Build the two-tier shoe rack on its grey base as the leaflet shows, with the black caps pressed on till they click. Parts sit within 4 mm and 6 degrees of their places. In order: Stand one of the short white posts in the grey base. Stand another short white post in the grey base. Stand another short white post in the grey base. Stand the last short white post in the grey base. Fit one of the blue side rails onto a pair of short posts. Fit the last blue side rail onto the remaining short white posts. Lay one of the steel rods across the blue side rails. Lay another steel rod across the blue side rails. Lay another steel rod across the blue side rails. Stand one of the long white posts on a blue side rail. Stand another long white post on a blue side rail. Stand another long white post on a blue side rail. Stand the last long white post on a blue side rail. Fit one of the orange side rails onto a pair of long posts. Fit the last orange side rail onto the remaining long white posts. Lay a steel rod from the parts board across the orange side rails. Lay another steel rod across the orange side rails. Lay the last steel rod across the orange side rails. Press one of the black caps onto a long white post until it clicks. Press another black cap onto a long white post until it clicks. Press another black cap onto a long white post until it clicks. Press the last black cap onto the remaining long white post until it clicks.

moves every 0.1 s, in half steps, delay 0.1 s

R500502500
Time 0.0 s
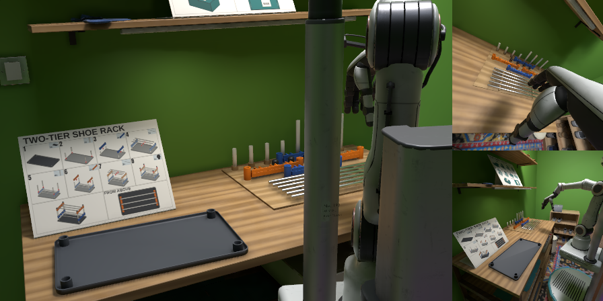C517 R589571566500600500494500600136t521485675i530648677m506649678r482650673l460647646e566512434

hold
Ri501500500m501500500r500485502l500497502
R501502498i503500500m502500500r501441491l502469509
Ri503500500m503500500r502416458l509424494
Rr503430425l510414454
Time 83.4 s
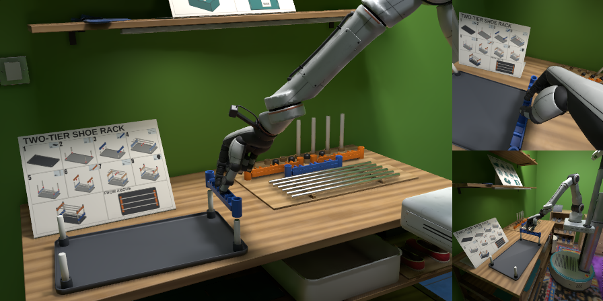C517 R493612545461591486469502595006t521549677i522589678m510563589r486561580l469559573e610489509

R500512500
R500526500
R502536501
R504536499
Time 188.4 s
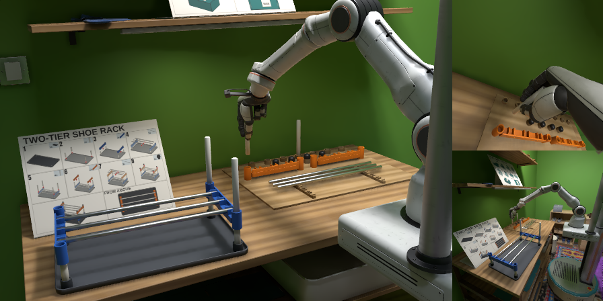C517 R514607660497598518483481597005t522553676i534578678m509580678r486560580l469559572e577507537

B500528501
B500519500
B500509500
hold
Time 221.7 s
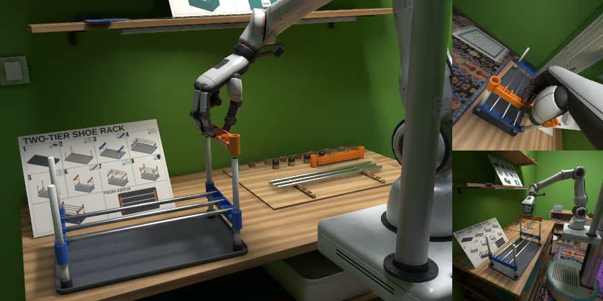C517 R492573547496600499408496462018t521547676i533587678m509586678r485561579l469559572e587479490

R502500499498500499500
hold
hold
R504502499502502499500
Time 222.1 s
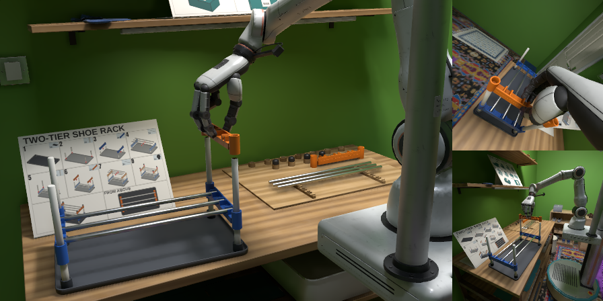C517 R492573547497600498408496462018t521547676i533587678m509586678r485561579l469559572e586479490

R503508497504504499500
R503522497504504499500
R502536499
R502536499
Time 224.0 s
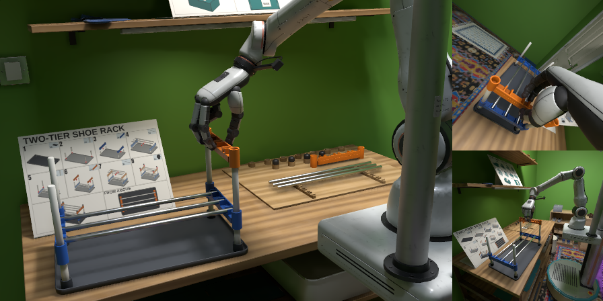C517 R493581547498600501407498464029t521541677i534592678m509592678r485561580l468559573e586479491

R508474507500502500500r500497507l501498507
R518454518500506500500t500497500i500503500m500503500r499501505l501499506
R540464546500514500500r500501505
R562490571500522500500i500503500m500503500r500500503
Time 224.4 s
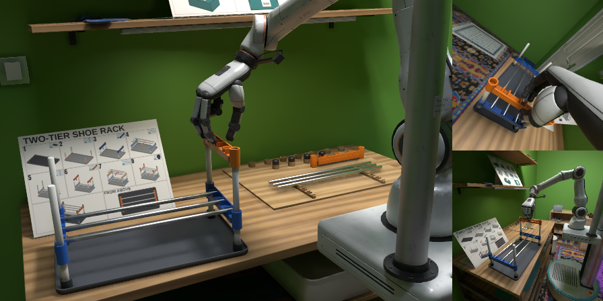C517 R494576549498600501406498466030t521541677i534592678m509592678r486558590l469556582e587479489

R570512584500526500500r500499502
R570520584500528500500l501500501
R572522587501528498500
R572522585501528498500r500500501
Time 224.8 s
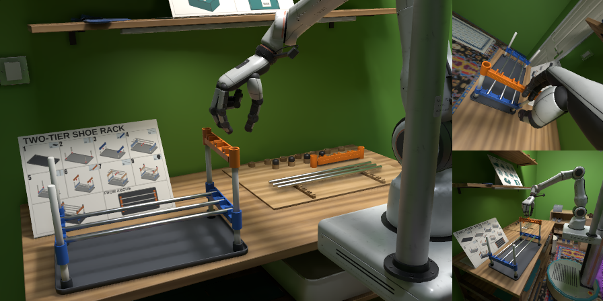C517 R507576566497600501401497484035t521538676i534595678m509595678r486557593l470556584e590479492

R572524587501528498500
R572524585501526498500
R572526585501526498500
R570526584502528499500
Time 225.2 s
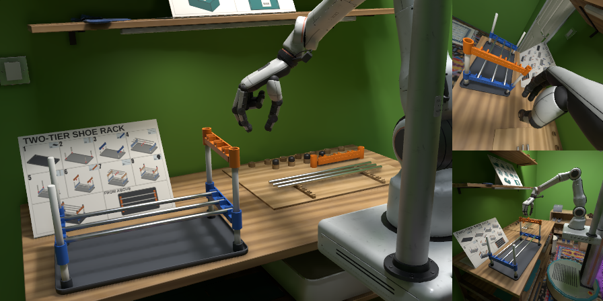C517 R522581584497600500400497504035t521538676i534595678m509595678r486557594l470556585e591480498

R570526584502528499500
R570526584503528497500
R570528584501528496500
R568530584502526499500
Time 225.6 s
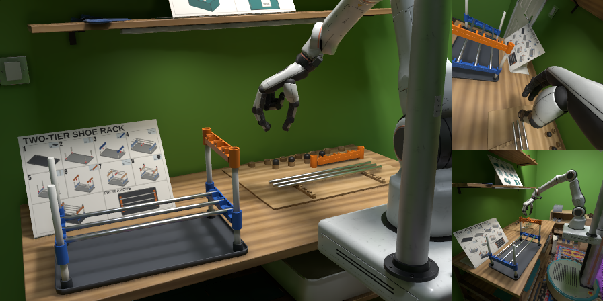C517 R537586603498600500403498525035t521538676i534595678m509595678r486557594l470556585e593483507

R570530584502526499500
R570532584502528499500
R568532584502528499500
R568534584502526499500
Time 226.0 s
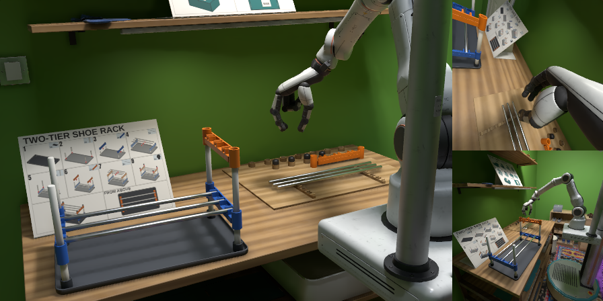C517 R550591619499600500409499541035t521538676i534595678m509595678r486557594l470556585e595488518

R568536584502526499500
R567538581502528499500
R567538581503528497500
R567540581503526497500
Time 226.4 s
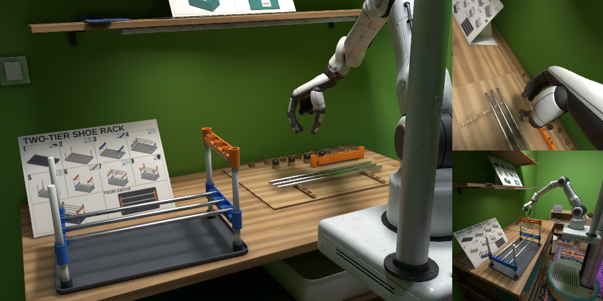C517 R566599640499600499420500560035t521538676i534595678m509595678r486557594l470556585e599496529

R565542581502526499500
R567546581502526499500
R565546581504526499500
R564544578504526499500
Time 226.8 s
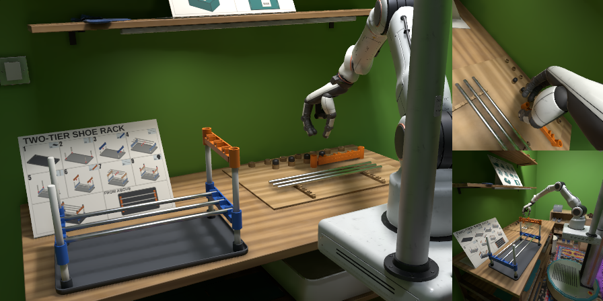C517 R580608658499600498433501575035t521538676i534595678m509595678r486557594l470556585e603507541

R565544581503528497500
R565544581503526497500
R562546578504526499500
R557548572504524499500
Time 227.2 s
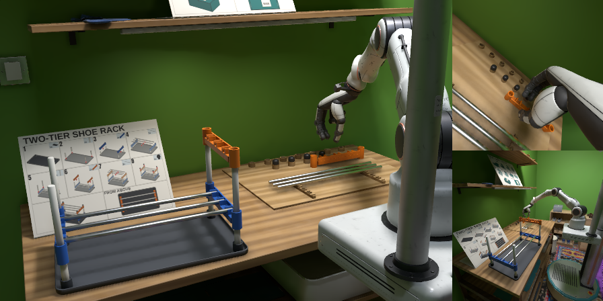C517 R594617675500600498449501586035t521538676i534595678m509595678r486557594l470556585e607522552

R541550550503516497500
R520548529503510497500
R505528512
R499510502
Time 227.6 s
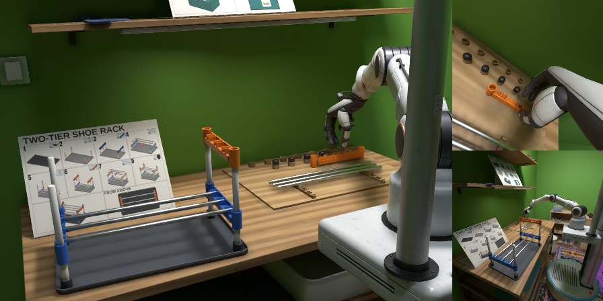C517 R603626686500600498460502592035t521538676i534595678m509595678r486557594l470556585e610540559

hold
hold
R499502498502500501500
hold
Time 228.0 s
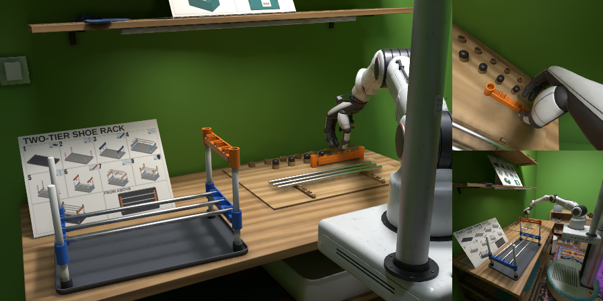C517 R604629688501600500461501592035t521538676i534595678m509595678r486557594l470556585e610540559

R499512498
R498534499
R498552499t500505500i500496500m500495500
R499554498
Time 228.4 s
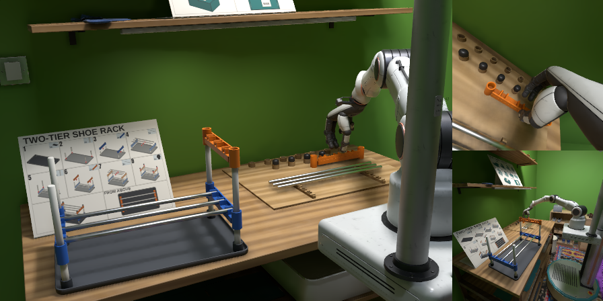C517 R604632688500600500461500592035t521538676i534595678m509595678r486557594l470556585e610542559

R499538498i500496500m500495500
R499518498t500504500i500496500m500495500
Ri500496500m500495500
Rt500504500i500496500m500495500
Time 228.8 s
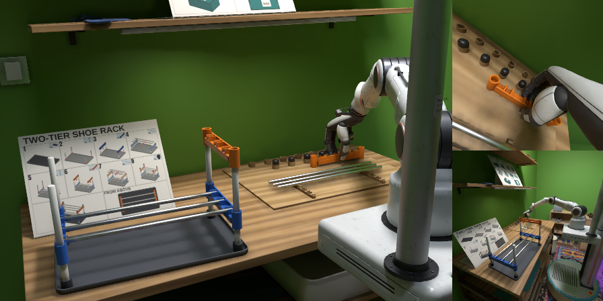C517 R603640688500600500461500592025t521544677i534590678m509589678r486557594l470556585e610546561

Rt500499500i500496500m500500499
Rt500501500i500501500m500499500
R499484496t501511497i499496499m500495498r500500498l500500498
R502456492t502522493i498492497m500489496r500500496l500500496
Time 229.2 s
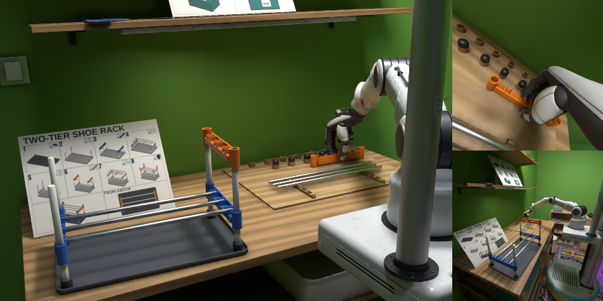C517 R603640688500600500461500592022t521544677i534587678m509587678r486557594l470556585e610546561

R505424483500502500500t503528491i498487496m499486494r500500496l501500496
R509404469499504502500r500500496l501501496
R514400456498506501500i498487496m499486494r500500496l501501496
R521402446498506501500r500501496
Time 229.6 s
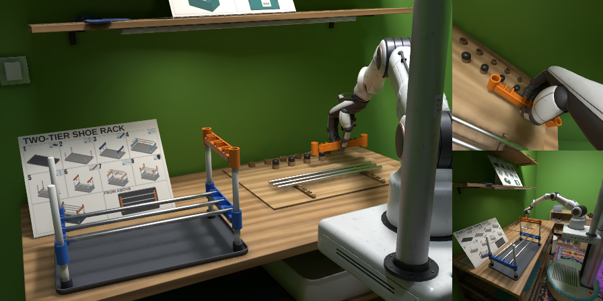C517 R604626685500600500463499593018t522547676i533587678m509586678r486557589l470556580e610533557

R523406438498508501500r500501496l500501497
R524410436496508501500r500501496l500501497
R518418443496506501500
R514438454496504501500t502526491r500501496l500501497
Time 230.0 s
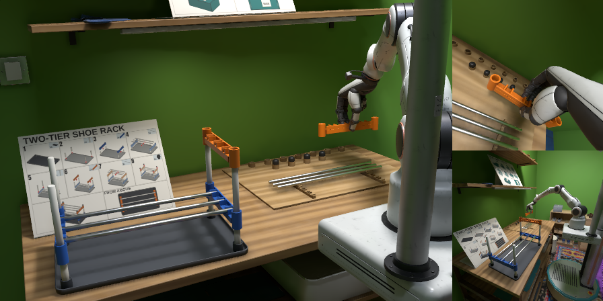C517 R610604671499600500469500595018t522547676i533587678m509586678r486558584l470558576e611512545

R509462469496504501500
hold
Rr499502499l500501499
hold
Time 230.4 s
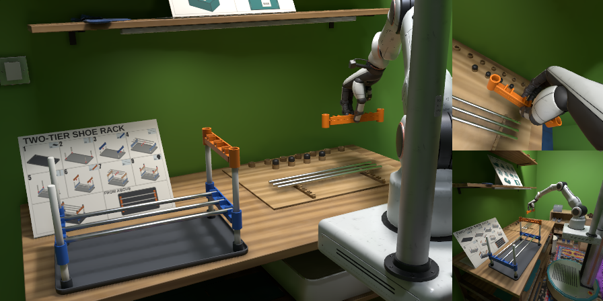C517 R611597666498600499471501596018t521547676i533587678m509586678r486559580l469559573e611505538

hold
B500501500
B500506500
B500512500
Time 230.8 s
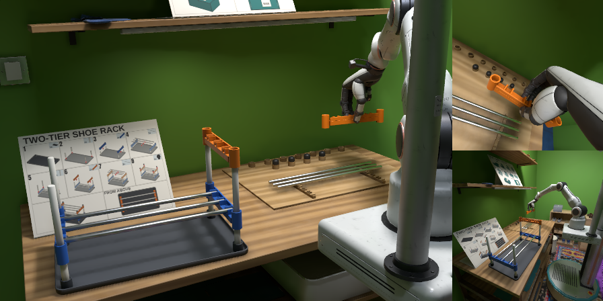C517 R611597666498600498471501596018t521547676i533587678m509586678r486560580l469560573e611505539

B500519500
B500525500
R499498496 B500531500
B500537500
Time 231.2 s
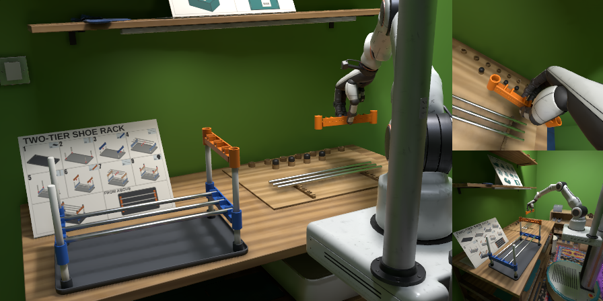C517 R603597662498600498471501596018t521547676i533587678m509586678r486560580l469560573e604505536

B500543500
R499500498 B500548500
B500553499
B500557499
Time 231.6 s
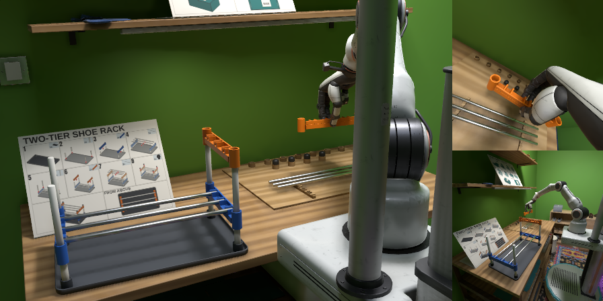C517 R586597655498600498471501596018t521547676i533587678m509586678r486560580l469560573e587505528

B500561500
B500564500
B500567500
Rt501525492r500501499 B500570500
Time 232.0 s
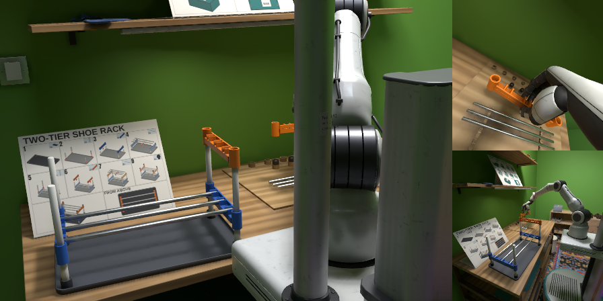C517 R565597645498600498471501596018t521547676i533587678m509586678r486560580l469560573e563505517

B500571500
B500573499
B500573500
B501573500
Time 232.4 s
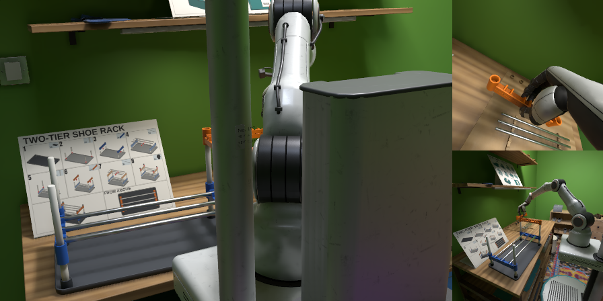C517 R533597631498600498471501596018t521547676i533586678m509586678r486561579l469560572e535505505

B501572500
B500571499
B500570500
B500567500
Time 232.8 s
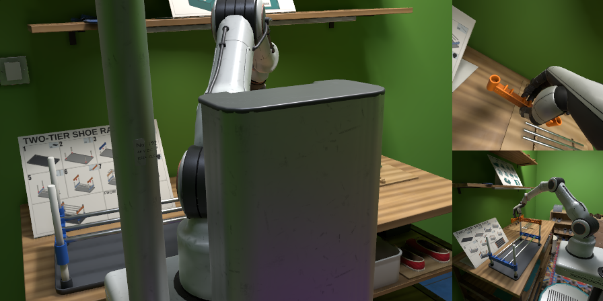C517 R504597618498600498471502596018t521547676i533586678m509586678r486561579l469560572e506505492

B500565500
B500562499
B500557500
B500554500
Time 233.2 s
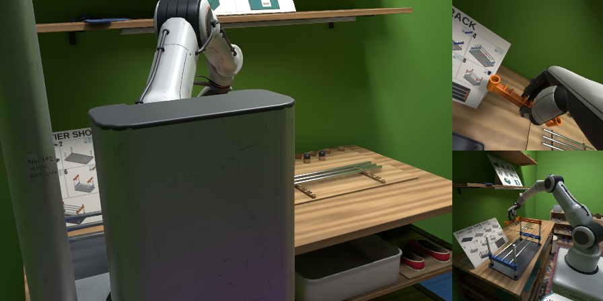C517 R479597607498600498471501596018t521547676i533586678m509586678r486561579l469560572e480505481

B500549500
B500544500
B500538500
B500532500
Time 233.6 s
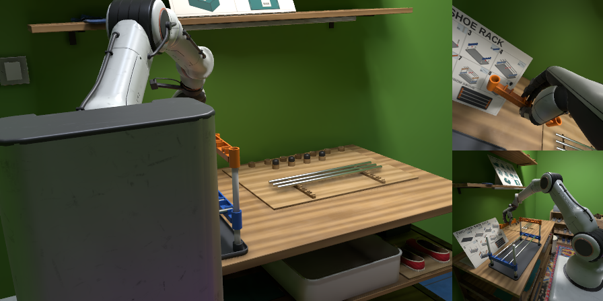C517 R462597599498600498471501596018t521547676i533586678m509586678r486561579l469560572e460505472

B500527500
B500520500
B500514499
B500507500
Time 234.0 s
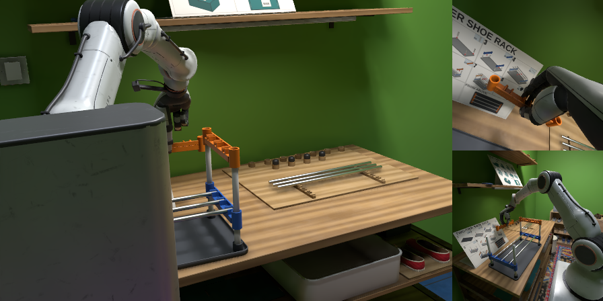C517 R450597594499600498471501596018t521547676i533586678m509586678r486561579l469560572e450505467

hold
hold
hold
hold
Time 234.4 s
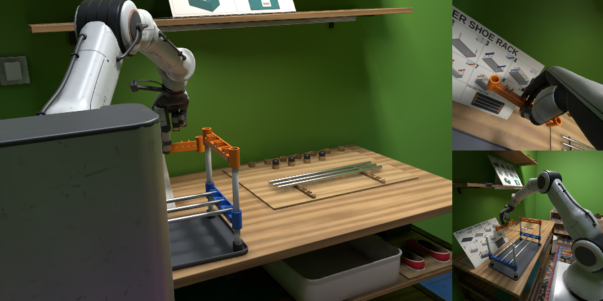C517 R449597594498600498471501596018t521547676i533586678m509586678r486561579l469560572e448505466

Rt502525491i499488496m499485493
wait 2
R489484482500508500500
R476468463500518500500
R463448445502526499500
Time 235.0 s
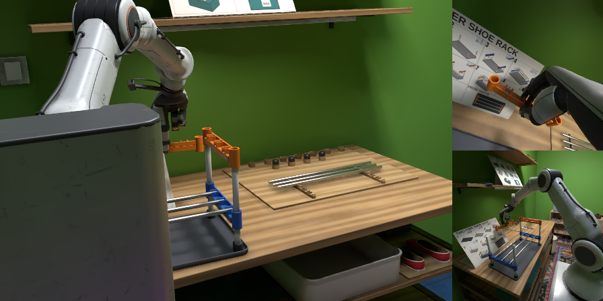C517 R448595592498600498475501597018t521547676i534586678m509586678r486561579l469560572e447504465

R456440432501532498500
R451436426501536498500
R450438426499536498500
R449442428498536499500
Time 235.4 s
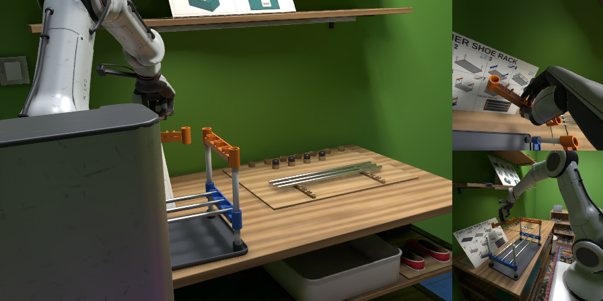C517 R439582578498600501500499600018t521547676i534586678m509586678r486561579l469560572e440489448

R449444428499536498500
R451450426497536497500
R451452426496538499500
R453460429498538499500
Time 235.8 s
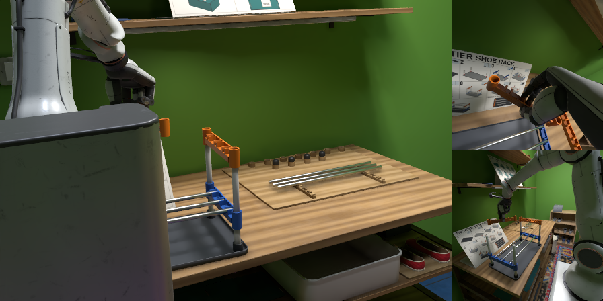C517 R428570562498600502527499596018t521547676i534586678m509586678r486561579l469560572e435481430

R450464426499538498500
R450470426497536497500
R451476428496536499500
R451486428496536499500
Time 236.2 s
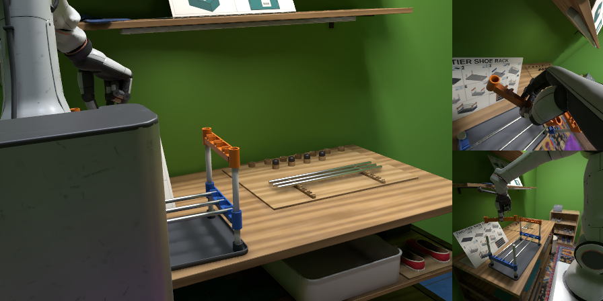C517 R419563549499600503550498587018t521547676i534586678m509586678r486561579l469560572e432478417

R451496426496536499500
R449508428498538499500
R449518428498538499500
R450526426496536501500
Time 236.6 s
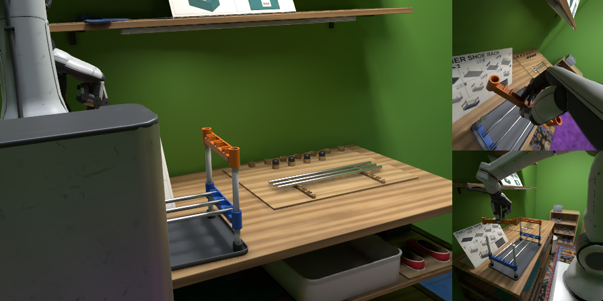C517 R407562531500600504574497567018t521547676i534586678m509586678r486561579l469560572e431477412

R451528428496536501500
R453530429496536501500
R455532434496534499500
R469540453496524499500
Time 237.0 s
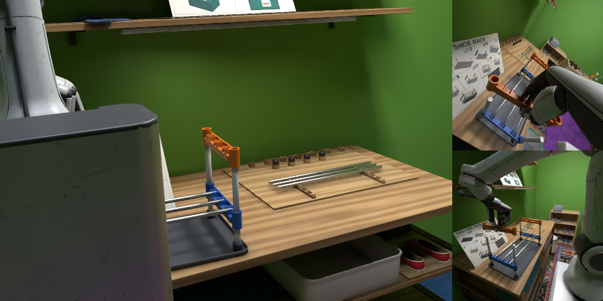C517 R397568516501600504589497545018t521547676i534586678m509586678r486561579l469560572e428478413

R481544473496514501500
R495532488
R501512496498502501500
hold
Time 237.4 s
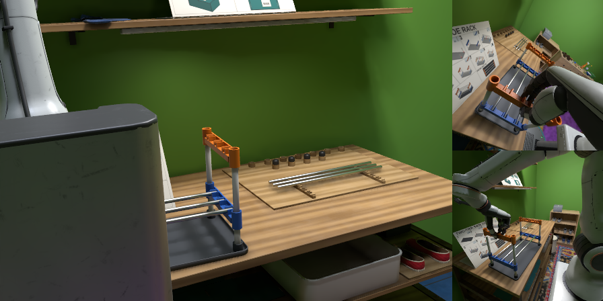C517 R393575511502600503593497537018t521547676i534586678m509586678r486561579l469560572e425479416

hold
hold
hold
R502502499
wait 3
R504506501
R506512502502502501500
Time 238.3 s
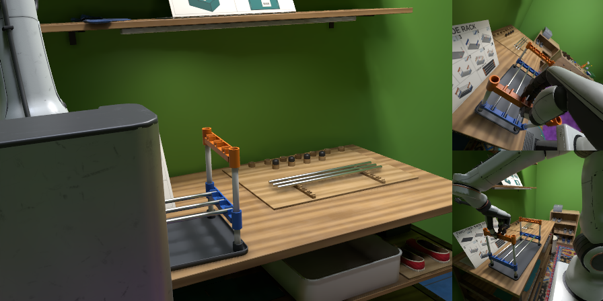C517 R393575511502600502593497536018t521547676i534586678m509586678r486561579l469560572e425479416

R504526499
R502536499
R502536499
R502526501
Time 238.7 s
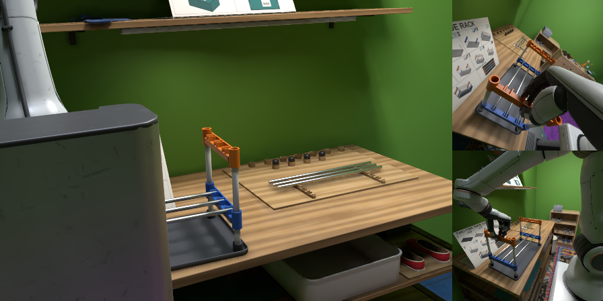C517 R394580511502600503593497535018t521547676i534586678m509586678r486561579l469560572e424479418

R502514499
hold
hold
hold
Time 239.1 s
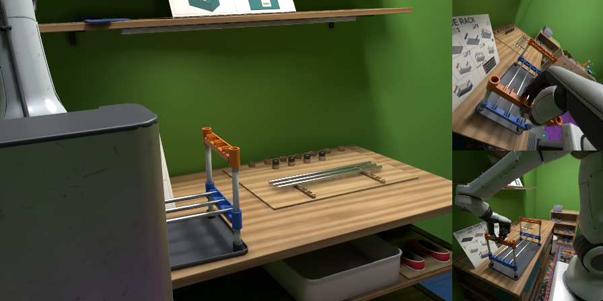C517 R394583511502600503593497535018t521547676i534586678m509586678r486561579l469560572e423479419

Rt502519494i499491497m499489495
Rt501506498i499497499m500496498
R500504500t500499500i500501500m500501500
Rt500499500i500502500
Rt500499500i500502500m500502500
R502502499t500498500i500502500m500502500
Rt500497500i500504500m500504500
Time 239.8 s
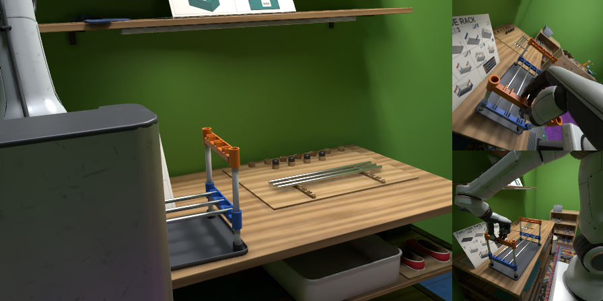C517 R394583511502600503593497535022t521544677i534588678m509587678r486561579l469560572e423479419

Ri500503500
Rr500499502l500500503
Rm500501500r500497509l501497507
R502498499r500498506l502495506
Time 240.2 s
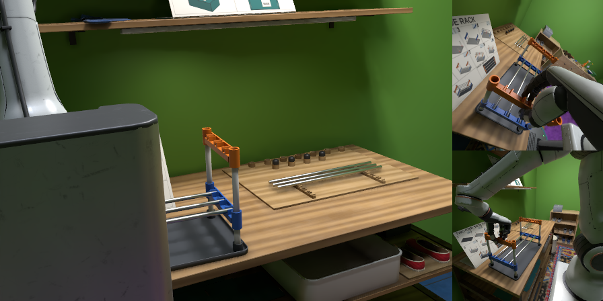C517 R394583511502600503593497535029t521541677i534591678m509591678r486561579l469560573e423479419

R502484499l501497506
R502468499r500498505l500500504
R500452500l500501504
R501446498l501500503
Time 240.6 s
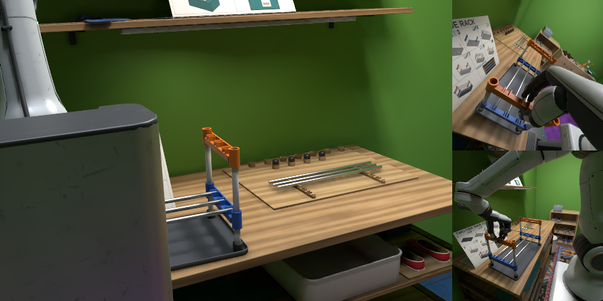C517 R394581511502600503593497536029t521541676i534591678m509592678r486558587l469555580e424479418

R502454499r500500503
R502466499l501499501
R502484501r500501502
hold
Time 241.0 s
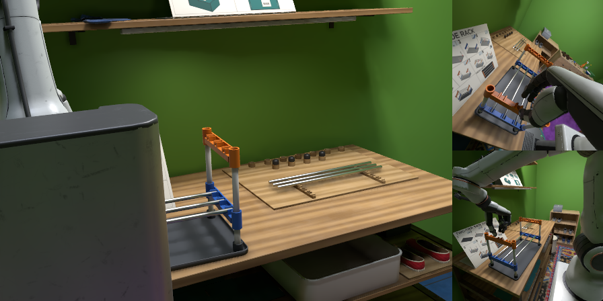C517 R394569511502600503593497535029t521541676i534591678m509592678r486556593l470556584e426478415

hold
hold
hold
B500496500
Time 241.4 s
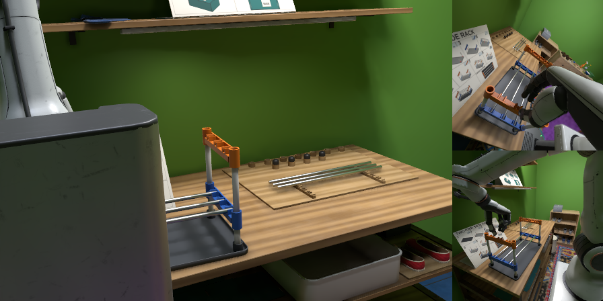C517 R394569511502600503593497535029t521541676i534591678m509592678r486557594l470555584e426478415

B500490500
R504502499 B500482500
B500475500
B500469500
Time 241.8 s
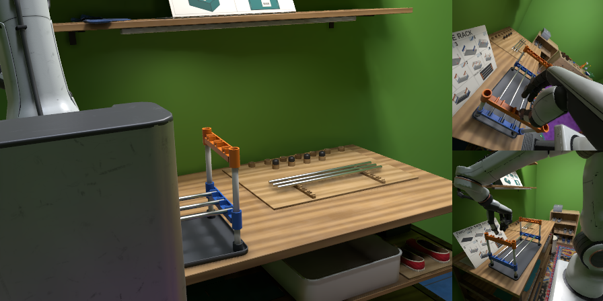C517 R398569513502600503593497535029t521541676i534591678m509592678r486557594l470555584e430478417

B500462500
B500456499
B500450499
B500445500
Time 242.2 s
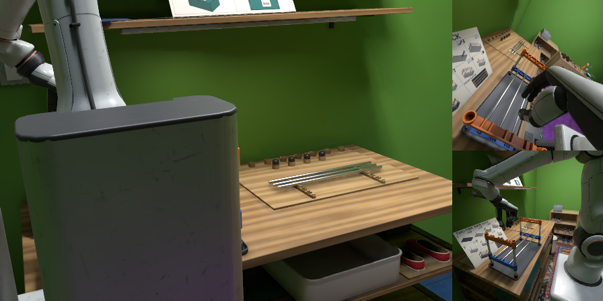C517 R414569520502600503594497535029t521541676i534591678m509592678r486557594l470555584e444478423

B501441500
B501437499
B500434499
B500431500
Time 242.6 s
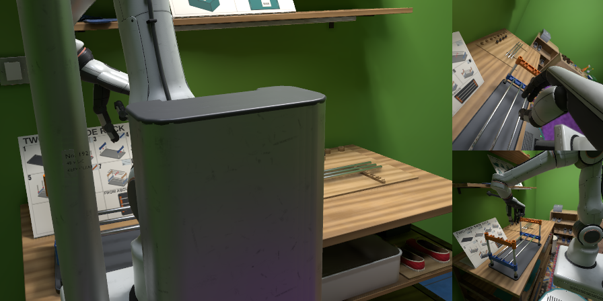C517 R438569531502600503594497535029t521541676i534591678m509592678r486557594l470555584e467478434

B500429500
B500427499
B500427499
B500428499
